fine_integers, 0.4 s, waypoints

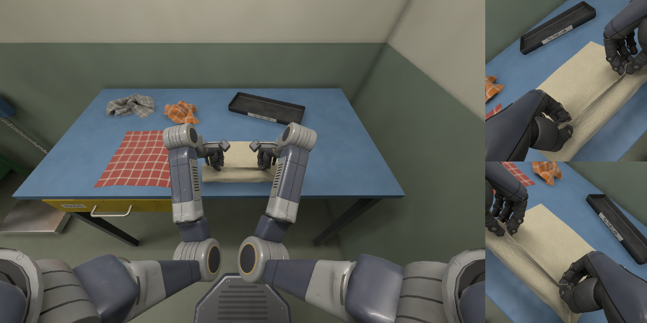R 503 -74 916, -20 12 -97, 96 23 -17, 0, tips 16 47 121, 21 58 125, 5 55 124, -12 53 122, -28 55 109. L 502 88 916, -21 -12 -97, -95 24 17, 0, tips 15 -45 122, 21 -56 126, 4 -54 124, -13 -50 121, -28 -52 110. Base. Head 0 52. Camera 108 0 1464, 61 0 -79, 0 -100 0
50271,-7437,91606,-18122,-22745,423,0,1592,4670,12106,2096,5780,12500,459,5488,12350,-1201,5254,12190,-2799,5497,10918,50238,8790,91573,17944,-22774,-441,0,1476,-4550,12175,2081,-5564,12565,434,-5398,12430,-1298,-5037,12145,-2784,-5216,10951,0,0,0,2,9082

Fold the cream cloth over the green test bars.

50507,-7423,91311,-18086,-22675,510,0,1707,5737,11604,2030,4735,12117,428,5305,12275,-1202,5292,12191,-2791,5494,10919,50579,8811,91378,17906,-22705,-523,0,1684,-5894,11582,1990,-4318,12061,476,-5071,12305,-1299,-5031,12146,-2776,-5212,10951,-2,9,-1,-3,9083
